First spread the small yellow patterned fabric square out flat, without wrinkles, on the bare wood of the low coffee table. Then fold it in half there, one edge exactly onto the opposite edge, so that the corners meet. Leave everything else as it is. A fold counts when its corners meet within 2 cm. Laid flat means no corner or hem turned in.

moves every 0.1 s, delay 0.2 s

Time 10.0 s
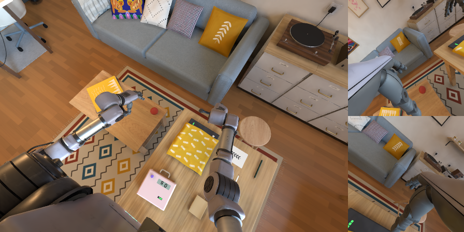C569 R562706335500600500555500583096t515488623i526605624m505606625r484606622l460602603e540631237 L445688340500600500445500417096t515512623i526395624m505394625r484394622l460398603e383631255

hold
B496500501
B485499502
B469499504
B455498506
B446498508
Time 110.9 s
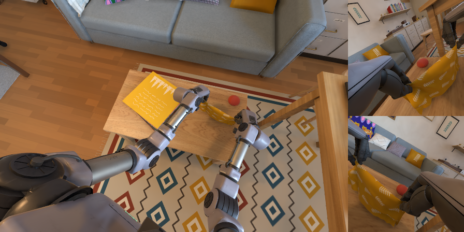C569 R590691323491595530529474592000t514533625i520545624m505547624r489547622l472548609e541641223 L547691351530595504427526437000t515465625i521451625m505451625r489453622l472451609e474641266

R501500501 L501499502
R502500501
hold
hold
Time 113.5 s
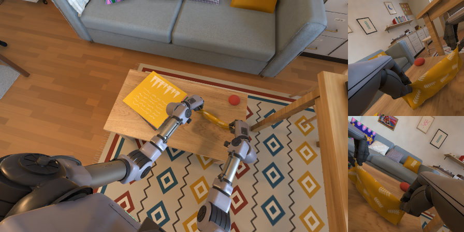C569 R584703314496590544527458587000t514533625i520545624m505547624r489547622l472548609e535647210 L541702342542589515431542441000t515465625i521451625m505451625r489453622l472451609e464647255

R482524472507500497500 L481524473506499494500
R483523473507500497500 L482523473505500495500
R485519477506500498500 L484519477504500496500
R488514482505500498500 L487514481503500497500
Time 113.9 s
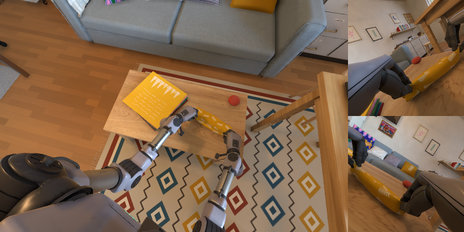C569 R577713303501584554525447581000t514533625i520545624m505547624r489547622l472548609e531651197 L534713332549584523436553444000t515465625i521451625m505451625r489453622l472451609e455651247

R493507489 L493508490502500498500
R497503496501500500500 L498502497
hold
hold
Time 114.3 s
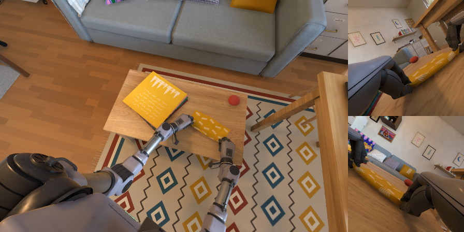C569 R572719295505580560524441577000t514534625i520545624m505547624r489547622l472548609e531652189 L529719324553580528439558447000t515465625i521451625m505451625r489453622l472451609e447652243

hold
hold
hold
R500499500 L500500499
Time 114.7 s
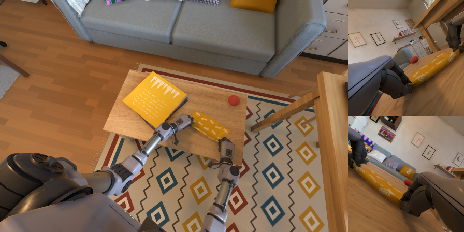C569 R572719296504580560524441577000t514534625i520546624m505547624r489547622l472548609e531652189 L529719324553580528439559447000t515465625i521451625m505451625r489453622l472451609e447652243

hold
hold
hold
Rt502515495i500496498m500500499r500502500l500502501 Lt501483495i499507498m500501499r500499500l500499500
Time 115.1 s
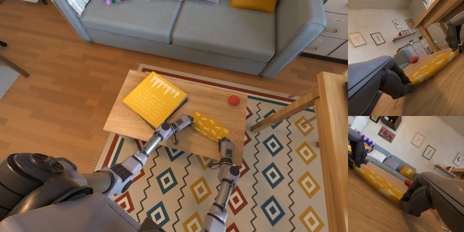C569 R572719296504580560524441577000t514534625i520546624m505547624r489547622l472548609e531652189 L529719324553580528439559447000t515465625i521451625m505451625r489453622l472451609e447652243

Rt501507498i501506502m500508501r499508500l498508501 Lt501493497i500497500m500494500r499492500l499493501
Rt501498500i501516502m500512501r499515500l497512501 Lt500504499i501487500m500487500r499485500l497486500
Rt501494500i502519501m500517501r498518501l497513500 Lt500509500i501485500m500487501r499484500l497485500
Rt501492500i502517499r499511500l498508500 Lt500511501i501485500m500489501l498492500
Rt500495500i501509499r500505500l499505499 Lt500506500i501493500r499494500l499494500
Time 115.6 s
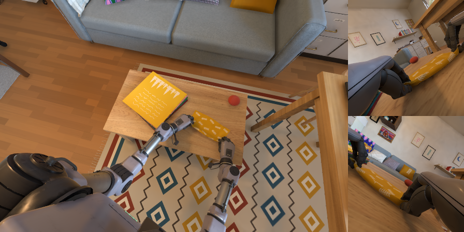C569 R572719296504580560524441577002t514535624i521551626m505553625r489554622l470555610e531652189 L529719324553580528439559447002t515462624i521447625m505445625r489445622l470445610e447652243

Rt500497500i500503500l499504500 Lm500498500r500498500
Rr500501500 L499501500i500501500
Rt499497500 Lt499502501
hold
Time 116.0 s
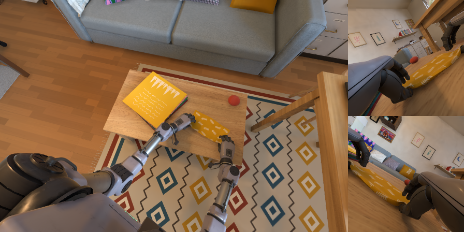C569 R572719296504580560524441577022t515529624i522567625m505565625r488565622l468565609e530652189 L529719324553580528439559447023t515471624i522433625m505434626r488434622l468434610e447652243

R497498494499499500500t499497501 L496499495500501500500t499503501
R492496484499497500500 L489496486500503501500
R490489483497495501500 L487489484498506503500t499503500
R495480490492493503500t500501500 L493480492494507506500t500501500
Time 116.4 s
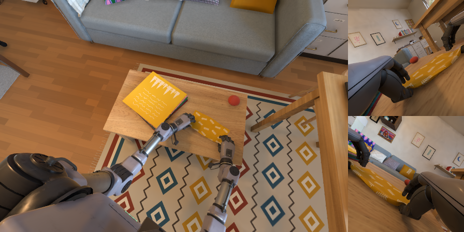C569 R572718295504580559523441578023t515528624i522566625m505566625r488566622l468567610e530652188 L528718323553580527439559447022t515471624i522434625m505434626r488434622l468434610e446652242

R507479506487494503500 L503480509492506510500t500499500
R517489521485497502500 L514489524493503513500
R517502525487499501500 L516501525494501512500
R511514517490500501500 L512512515495500509500
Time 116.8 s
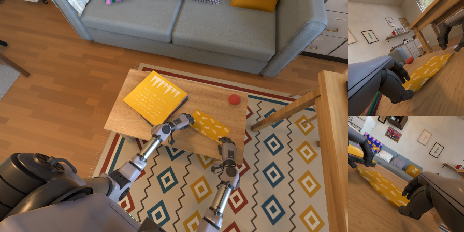C569 R570712290496586551518451585024t515527625i522566625m505566625r488566622l468567610e525652187 L525713320548586517429549449024t515474625i522434625m505434626r488434622l468434610e447652238

R503519506493500501500 L504518505497499506500
R499517500496501500500 L500518499498499504500
R499510499 L499511499
R500505500499500500500
